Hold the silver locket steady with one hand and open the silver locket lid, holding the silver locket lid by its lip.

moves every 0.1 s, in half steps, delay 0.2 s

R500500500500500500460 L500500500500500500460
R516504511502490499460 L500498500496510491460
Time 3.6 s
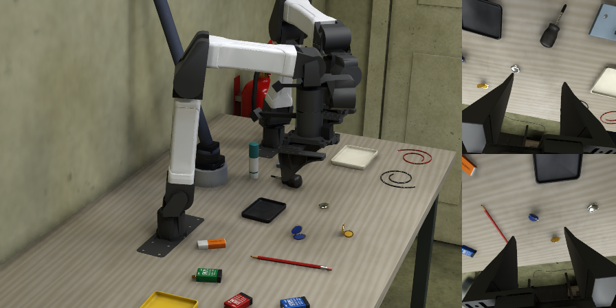C523 R530678638500600502541498591075 L549678692499600499544502590075

R542508526504474495460 L500496503487524480460
R569518546506454495463 L498496504481544464461
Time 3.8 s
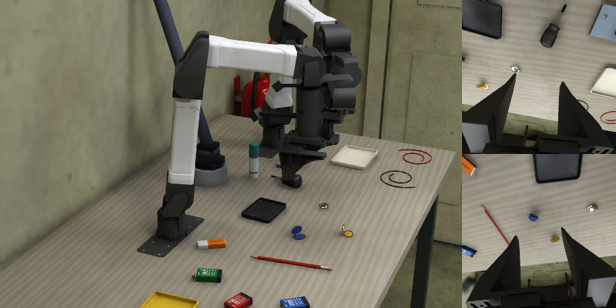C523 R530678638500600502541498591045 L549678692500600499545501589047

R592528567506432495500 L495496506476564451500
R599538583508418494500 L495494504476578441500
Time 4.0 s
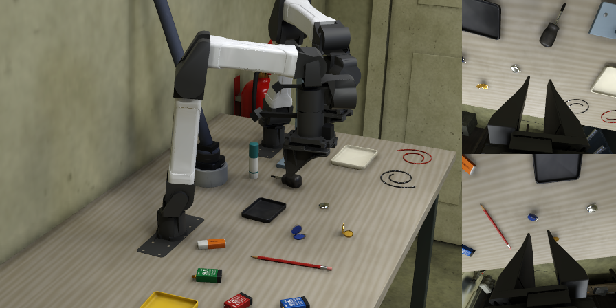C523 R531679639500600503538498592016 L549679693502600498547501588018

R597544595510410493500 L503496500477582435500
R593548595508408494500 L510502497482582431500
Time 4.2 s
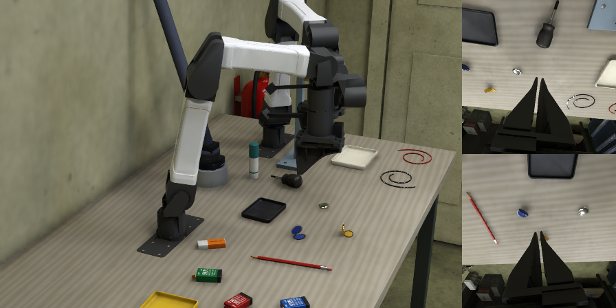C523 R538680644499600503524498597005 L546679695510599494560499580006

R591552592502408493500 L515506497483578430500
R587558595500408493500 L515504497485576429500
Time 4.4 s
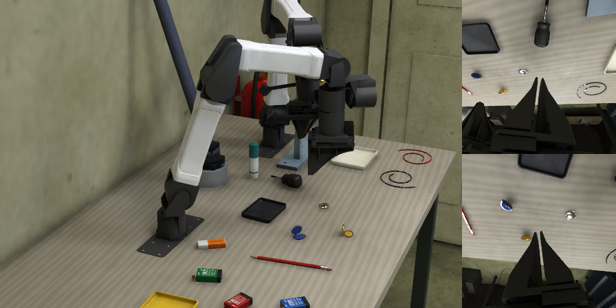C523 R544683650498600504504497600005 L544679696520597486574494567006

R578564599498408491500 L516500495484572427500
R573566598498412491500 L515494494483566430500
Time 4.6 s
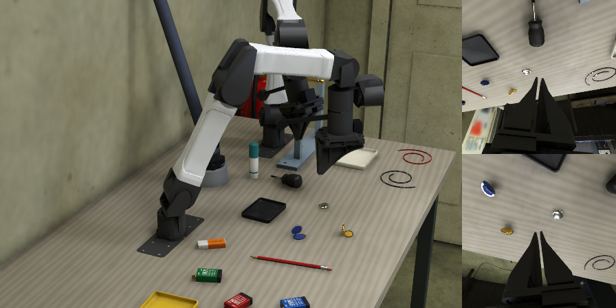C523 R550687657499600504484496599005 L544681697530593479584484551006

R567566594496418491500 L516490491483558433500
R562562581494430489500 L516486488482548441500
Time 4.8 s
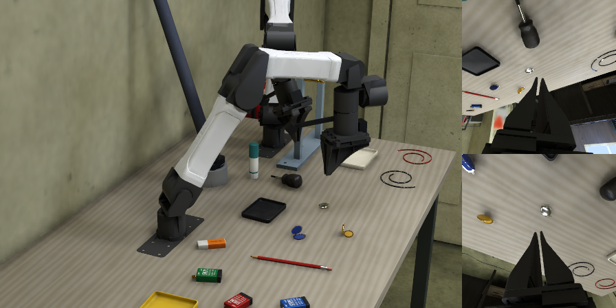C523 R555691665499600504464496593005 L543683699538588471589473536006

R555556564492442489500 L513484488482536449500
R537540537492456489500 L512482486483526460500
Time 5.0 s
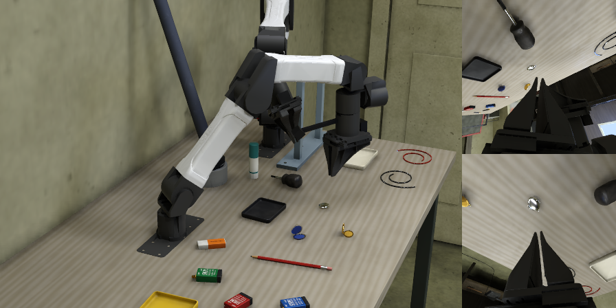C523 R559695672500600504447497585005 L543683699545581463589461523006

R521522515495470486500
R512512499
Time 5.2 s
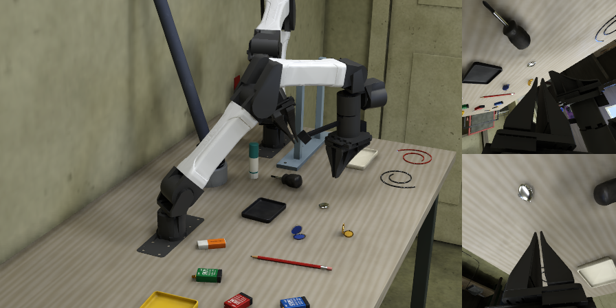C523 R561699678501600503436498577005 L543684700549575457587452516006

R507516492
R507506492
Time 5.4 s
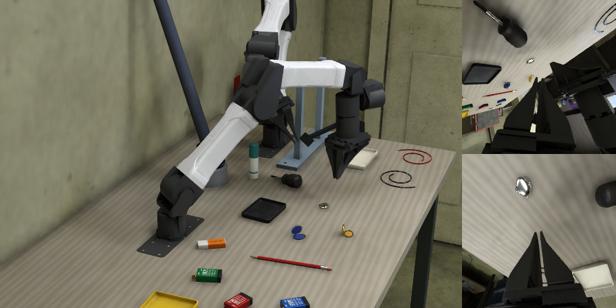C523 R562702679502600502431500572005 L544683699552571453584447513006

hold
L503492498
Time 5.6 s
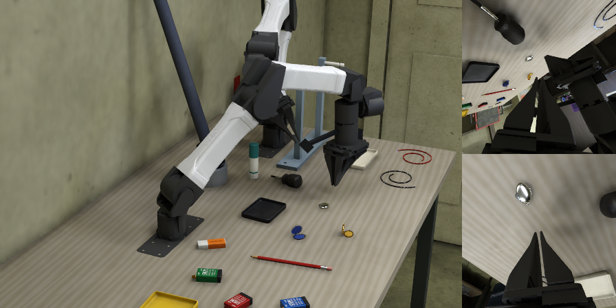C523 R560706678499600500430499572005 L544682698553570452583446514006

hold
hold
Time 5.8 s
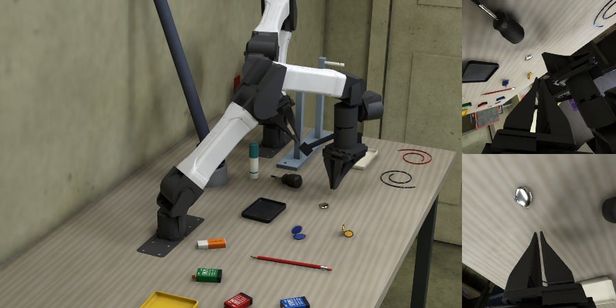C523 R561706678500600501430499572005 L544682698553570452583446514006

R511478492
R505484479500494490500
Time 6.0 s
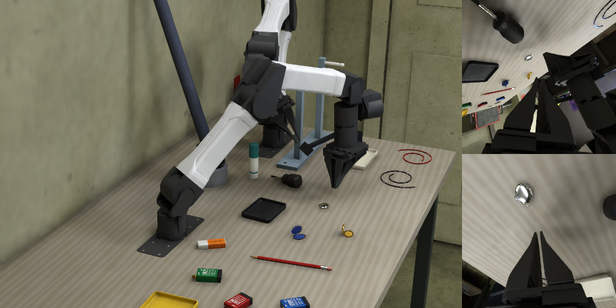C523 R561705678501600501430500571005 L544682698553570452583446514006

R502490469
R501494464500492490500
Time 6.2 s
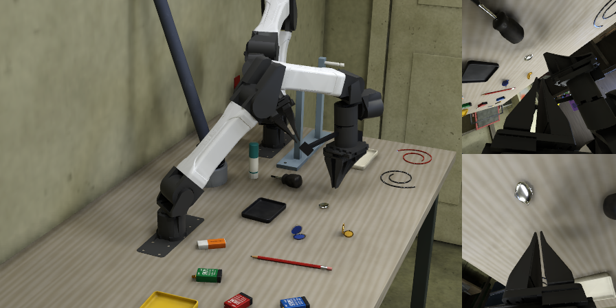C523 R561706677501600501430500571005 L544682698553570452583446514006

R507498465500490487500
R511502467
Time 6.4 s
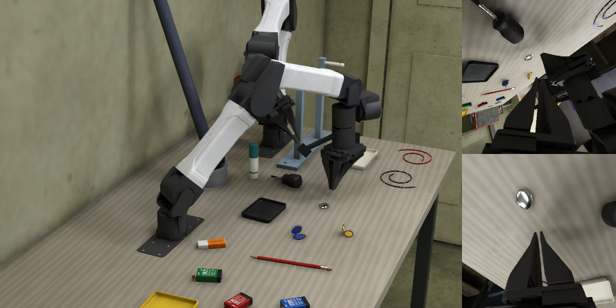C523 R559707675500600500429499570005 L544682698553570452583446514006

R515502474504492485500
R518496484
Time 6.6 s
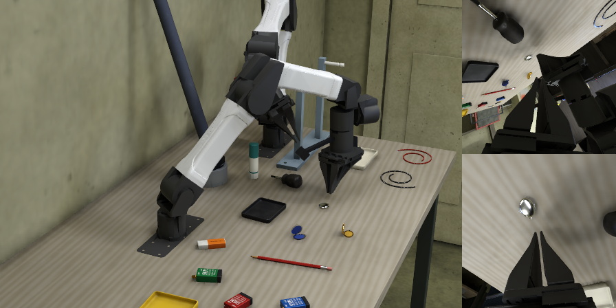C523 R558708673499600500428499570005 L544682698553570452583446514006

R522490489
hold
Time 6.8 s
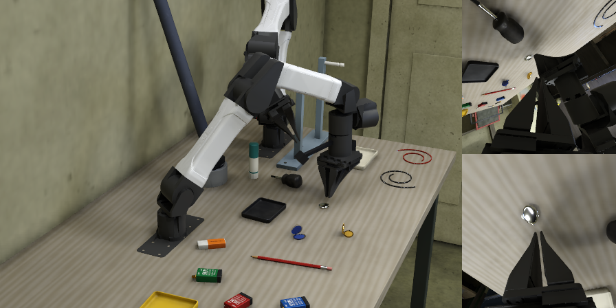C523 R557710672499600500427499569005 L544682698553570452583446514006

hold
hold
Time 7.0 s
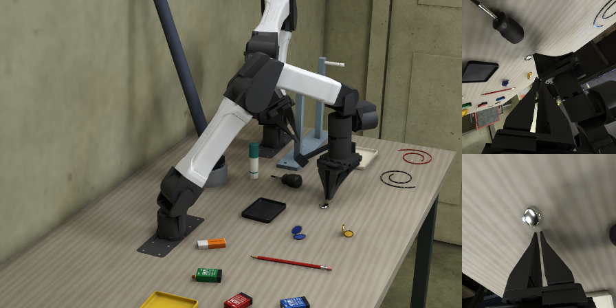C523 R557711672500600501427500568005 L544682698553570452583446514006

R517478493500498487500
R514478489
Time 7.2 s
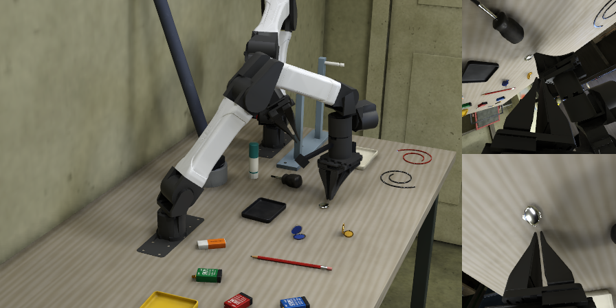C523 R558711672501600501426500568005 L544682698553570452583446514006

R515478487498498487500
R515478484496498488500
R515478484495500486500
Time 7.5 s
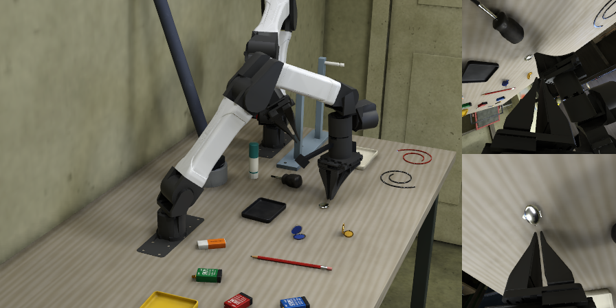C523 R558711672501600501426500568005 L544682698553570452583446514006

R515480484
R513482483
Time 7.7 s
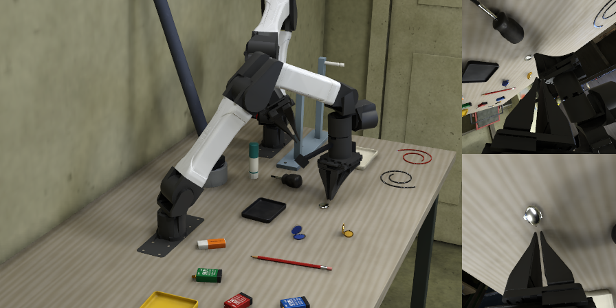C523 R558711671502600500426501568005 L544682698553570452583446514006

R511484484
R511486484498498487500
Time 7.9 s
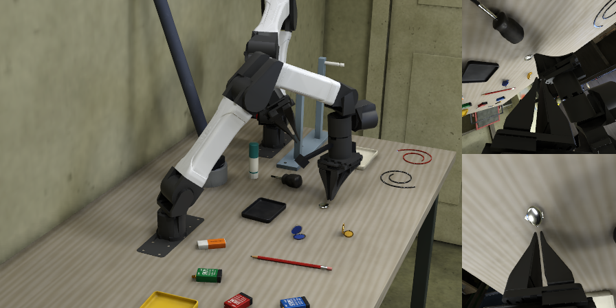C523 R558711671502600499426502568005 L544682698553570452583446514006

R512488486
R512490486498498487500
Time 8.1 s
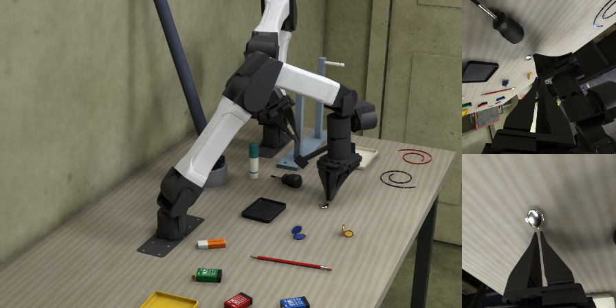C523 R557711670502600499426502568005 L544682698553570452583446514006

hold
hold
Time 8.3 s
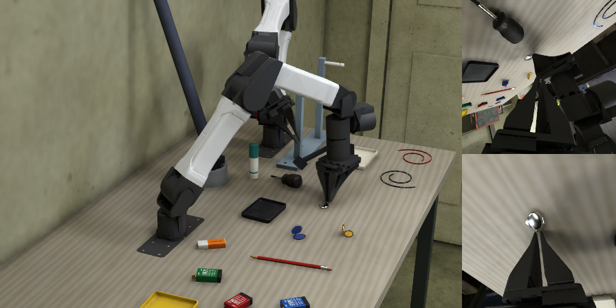C523 R557712670502600498426503568005 L544682698553570452583446514006

hold
hold
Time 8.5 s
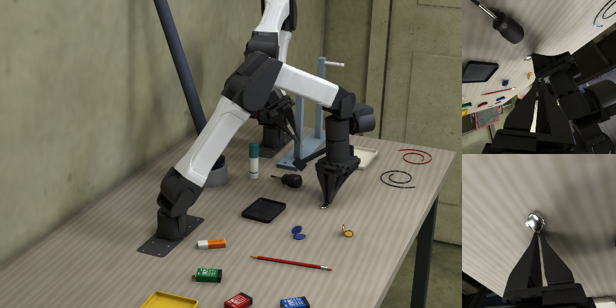C523 R557713669502600498426503568005 L544682698553570452583446514006

R516480491499498488497
hold
hold
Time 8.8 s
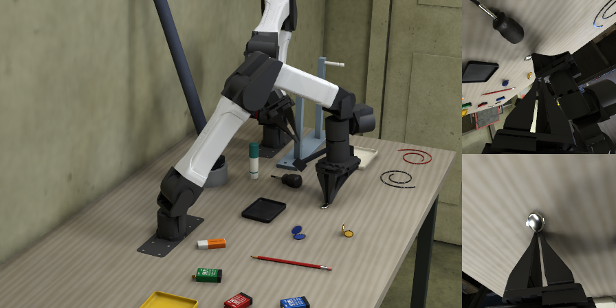C523 R557713669503600498426503568005 L544682698553570452583446514006

hold
hold
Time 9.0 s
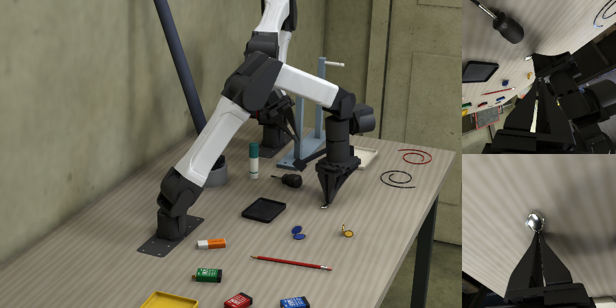C523 R557713669503600498426504568003 L544682698553570452583446514006

R514480492500498490509
hold
hold
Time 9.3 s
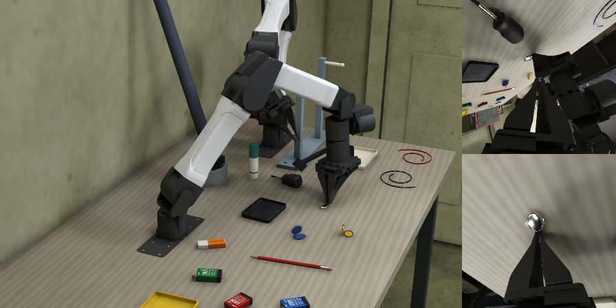C523 R557713669503600498426504568003 L544682698553570452583446514006

hold
hold
R509452498514520495492 L501494472499512488500
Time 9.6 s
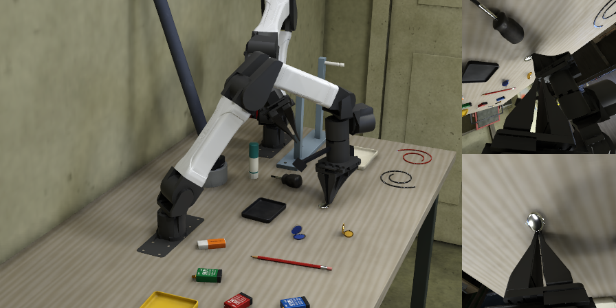C523 R557713669503600498427504568003 L544682698553570452583446514006

R505432504528544504500 L498496444505522479500
R498442507540578520500 L497504415512538466500
R488458511550606538500 L492514392520550456500
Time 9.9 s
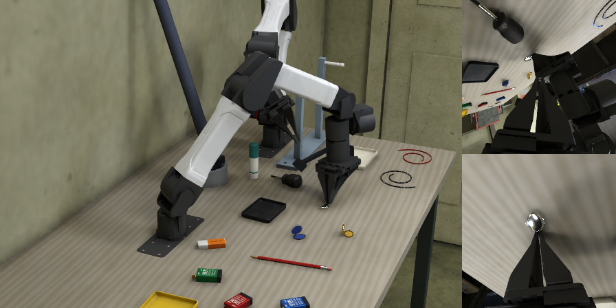C523 R557712669503600498427503569003 L544682697553569451583445512006

R469480515552622556500 L487514375520560450500
R447494519552628574500 L483510363519566449500
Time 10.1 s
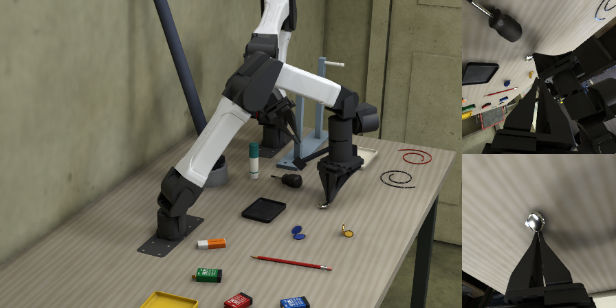C523 R557710669501600503435498576003 L544683695554569451581441506006

R445492526551630586500 L478512359519572449500
R450486530549628593500 L474516360520574453500
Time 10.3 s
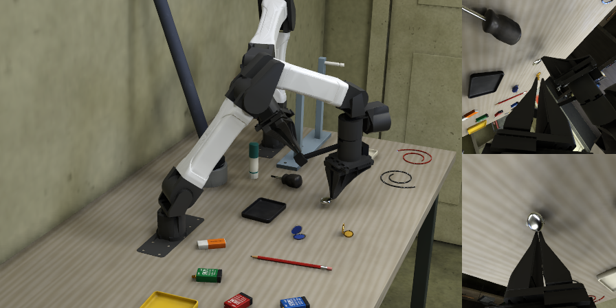C523 R558707667495598519464481591003 L543688687554568450573433487006

R457474527543620595500 L482518374522568456500
R468462521538610591500 L490516388521562462500
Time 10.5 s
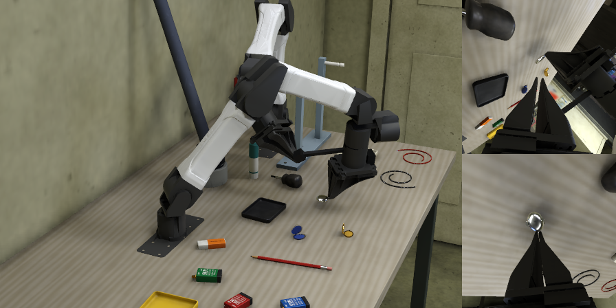C523 R556706667488594533494466594003 L542691680553566447562427471006

R477454517532594583500 L494512405519554469500
R482456513525578574500 L497508422515544477500
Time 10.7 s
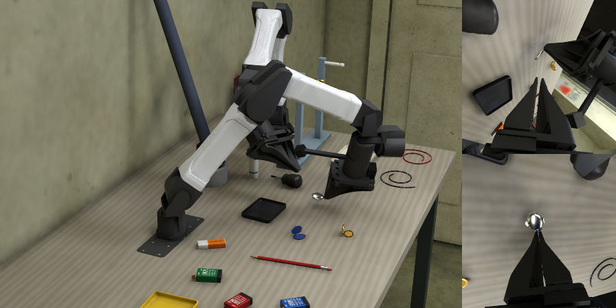C523 R554706667483589543519460590003 L542693674552565445552424461006

R484464509520558560500 L499504438511534484500
R484474509516542548500 L502500452506524491500
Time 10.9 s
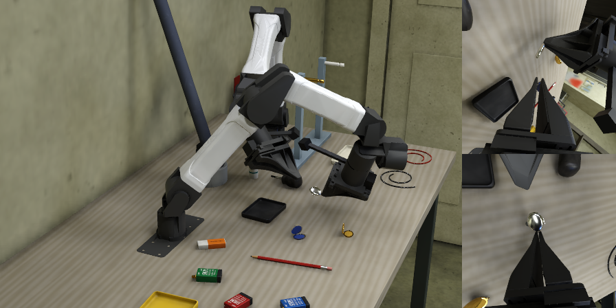C523 R554703667480582554545459579003 L542695669551564443540424449006

hold
R486492508507518527500 L497496470499512498500
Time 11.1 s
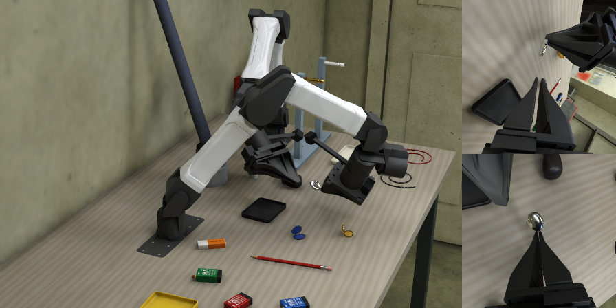C523 R553700668479576561564463568003 L542696666549565441530424442006

L497498472497508500500
hold
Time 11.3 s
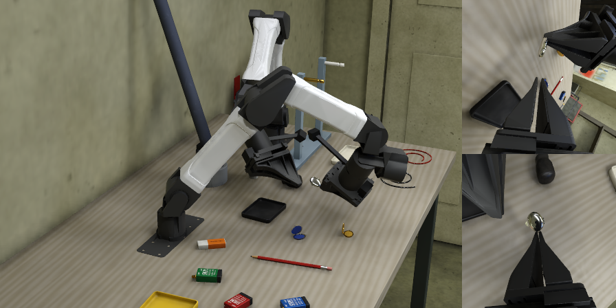C523 R553699668478574563568465564003 L542696665548565441528425440006

R490494503505508514500 L500502480497504500500
R500474503504506505500 L514508495500498493500
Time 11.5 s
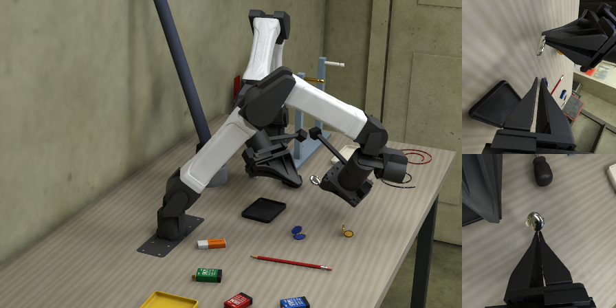C523 R553698668478573564570466563003 L542696664548564440526425440006

R507452502504504495500 L527516510500494487500
R510444503504504492500 L537518517501492484500
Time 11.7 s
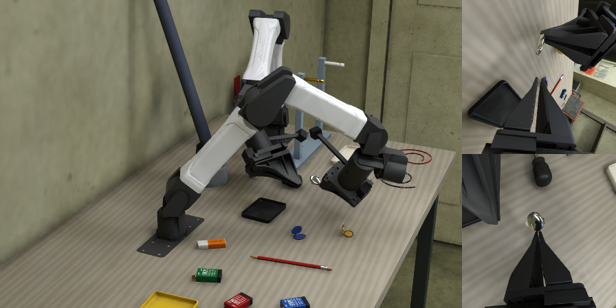C523 R553698668478573564571466562003 L542696664548564440525425439006

R511440502 L545520524500490480500
R511440502 L545518524500490480500
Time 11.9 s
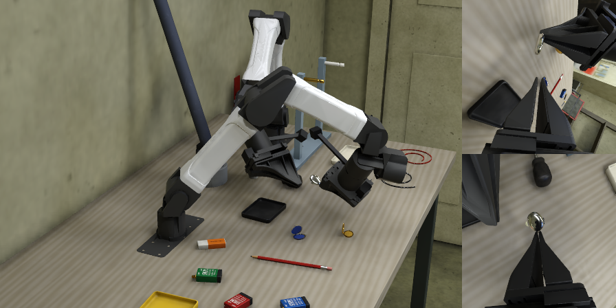C523 R553698668478573565571467562003 L542696663548564439525424440006

R507442502 L538510514499490481500
L532504506
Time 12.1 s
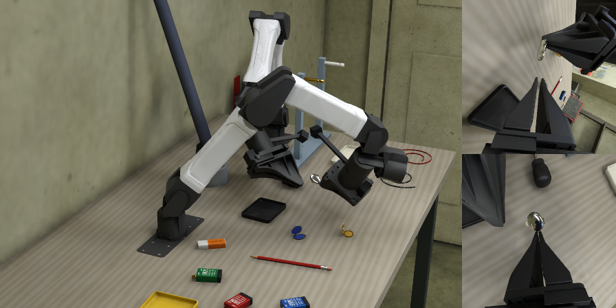C523 R553696668479573565570466562003 L545698665552562441523424440006

hold
hold
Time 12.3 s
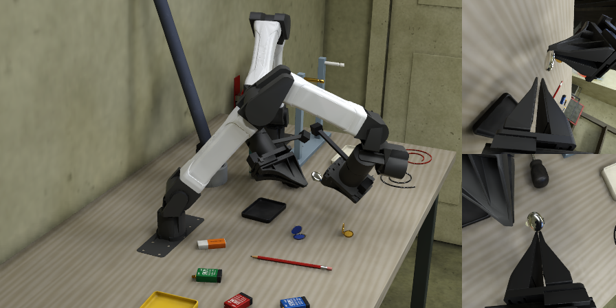C523 R554695668479574565570465562003 L547698666554560441521423440006

hold
hold
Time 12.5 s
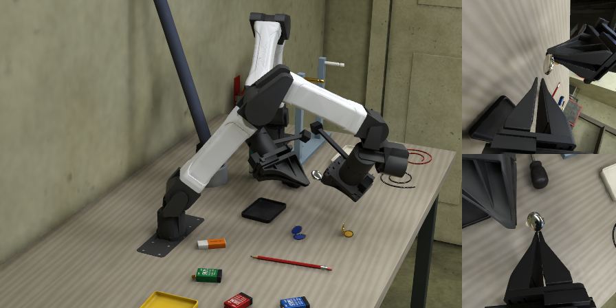C523 R554695668479573565570465562003 L547697666555559441521422442006

hold
L516516518508496491500
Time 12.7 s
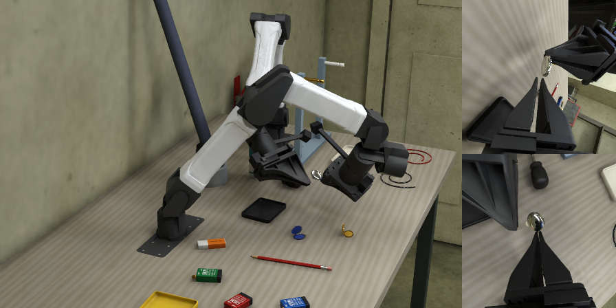C523 R554695668479573565570466562003 L548697666556558441521421442006

L517516527515494487500
L521516532517492485500
L522514533518492484500
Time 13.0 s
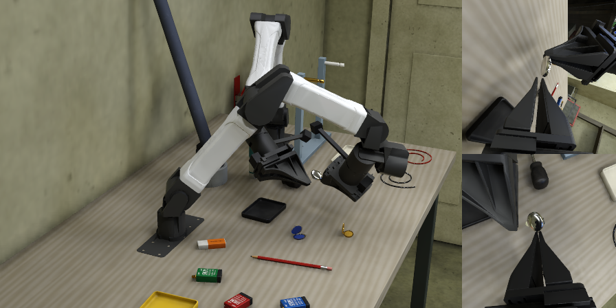C523 R554695668479573565570466562003 L548697666556558441521421442006

L522514533518492484500
L521514532515492484500
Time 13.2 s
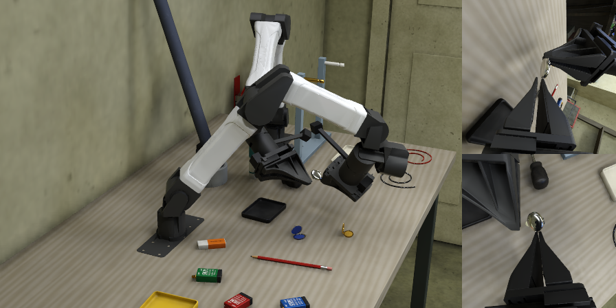C523 R554695668479573565570466562003 L549696667558557442520421442006

L520512530515492484500
L519512529
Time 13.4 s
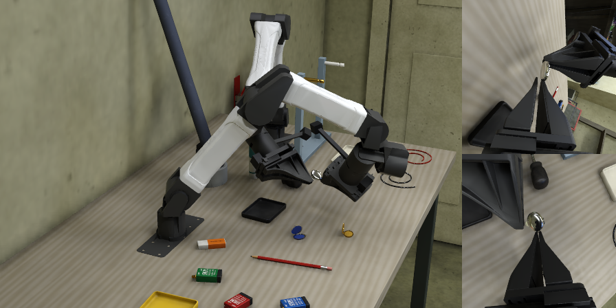C523 R554695668479573565570466562003 L550696668560557444519421441006

hold
hold
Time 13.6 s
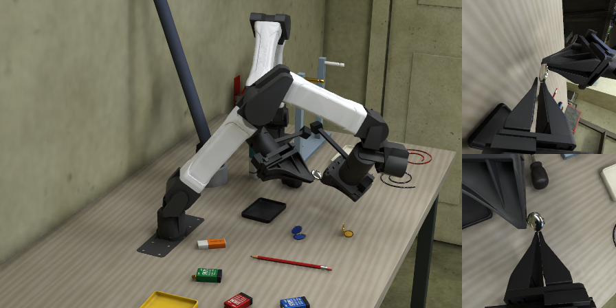C523 R554695668479573565570466562003 L550695668562556444518421441006

L512510513507496492500
L509504506500496493500
L510504503498494494500
L510502503
hold
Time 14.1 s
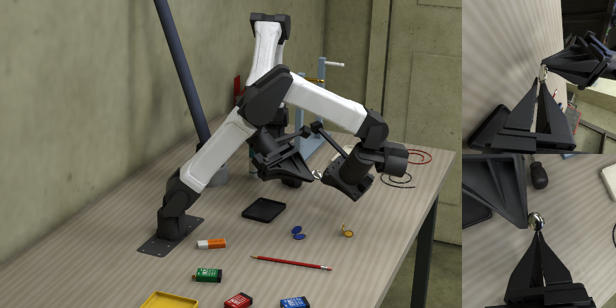C523 R554695668479573565570465562003 L550695668562555445518421441006

hold
L507504502498496494500
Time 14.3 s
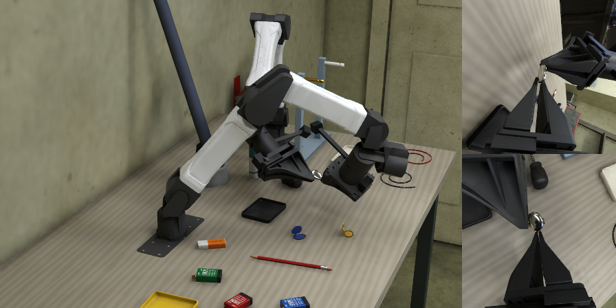C523 R554694668479573565570465562003 L551695668563555445518421442006

L506504501498496494497
hold
L507506502499496496500
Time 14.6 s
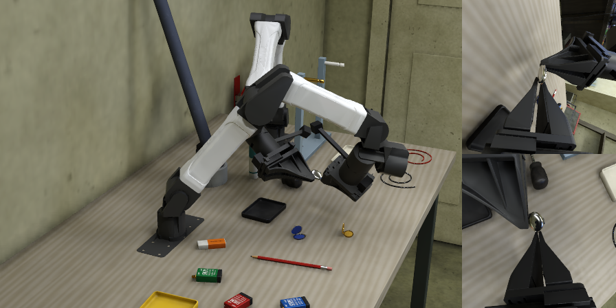C523 R554694668479573565570465562003 L550695668563555445518421442005

hold
hold
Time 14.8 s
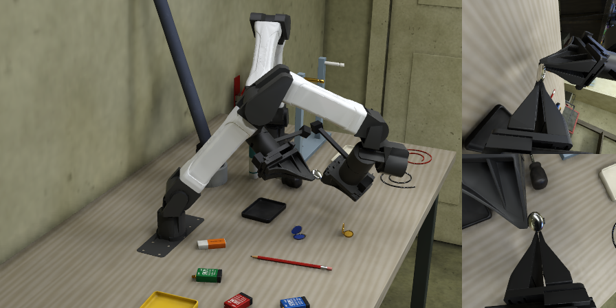C523 R554694669479573565571465562003 L550695668563554444518420443000

hold
L507480492482490503500
L507456482466484511500
L506448478450476517500
L508442477438468524500
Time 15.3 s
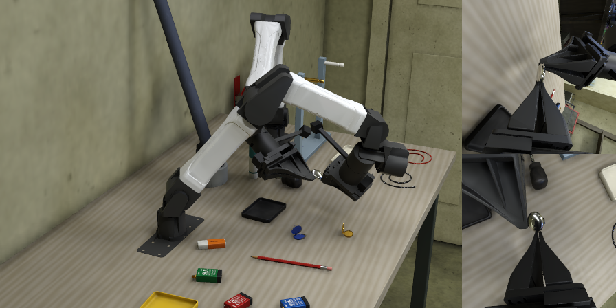C523 R554694669479573565571465562003 L551695668563554444519420443000

L512440476428462531500
L513438478421456534500
